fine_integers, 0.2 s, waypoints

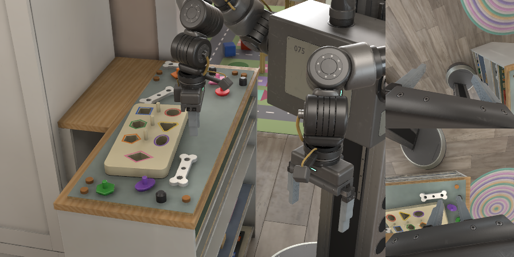R 449 -128 216, 0 0 -100, 75 67 -1, 31. L 540 331 258, 0 0 -100, 0 -100 0, 110. Base. Camera 1349 921 1024, -56 -66 -51, -75 66 -4
44888,-12836,21574,-12836,-28644,80,3075,54029,33058,25841,31412,3,2,11000,0,0,0

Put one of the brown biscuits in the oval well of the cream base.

46177,-12863,18160,-15540,-27313,-42,3075,53975,33107,25838,31412,3,-1,11000,-3,0,-6
